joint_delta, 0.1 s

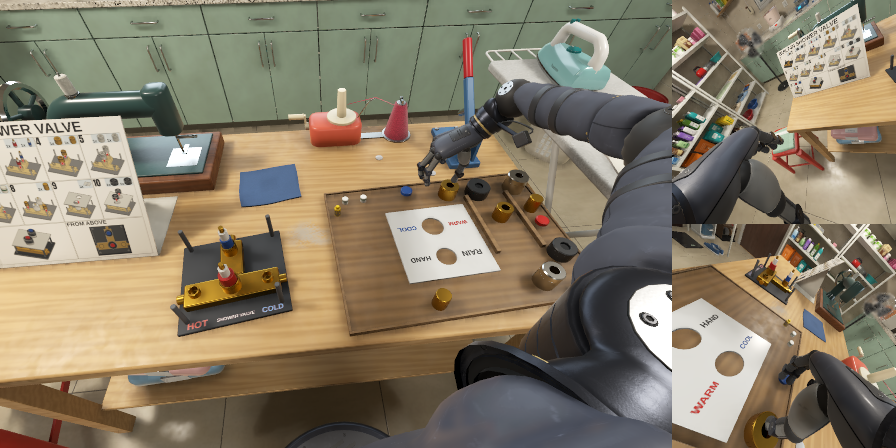R joints 86 74 -108 57 141 -71 -96, 485 -549 80, 0 1 -100, 44 90 1, 54, tips 15 12 125, 24 81 126, 6 81 126, -10 40 66, -21 39 60. L joints -36 62 85 133 85 -105 23, 291 465 314, 0 0 -100, -98 -18 0, 96, tips 15 12 123, 21 -106 124, 4 -106 125, -13 -107 122, -28 -104 102. Torso joints 645. Base. Head -30 50. Camera 117 -39 592, 56 -32 -77, -50 -87 0

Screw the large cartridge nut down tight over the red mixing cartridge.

R481480495415529467453501t500500500i500499500m500499500r500500500l500500500 L499497498501498502499500t500500500 T501 B500500500
